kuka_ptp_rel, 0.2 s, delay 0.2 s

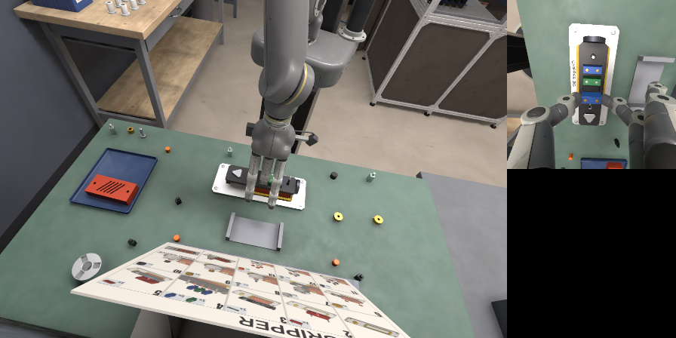R joints 9 29 29 133 -41 29 23, 424 115 101, 0 0 -100, 95 31 0, 30, tips 0 -28 175, 30 104 173, 0 25 177, -30 95 176. Torso joints 863. Base. Camera 817 231 641, -56 -22 -80, -47 88 9

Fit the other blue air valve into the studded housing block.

PTP_REL {A1 -0.07, A2 0.03, A3 0.07, A4 -0.09, A5 -0.02, A6 0.27, A7 -0.13}
GRIP(15.1)
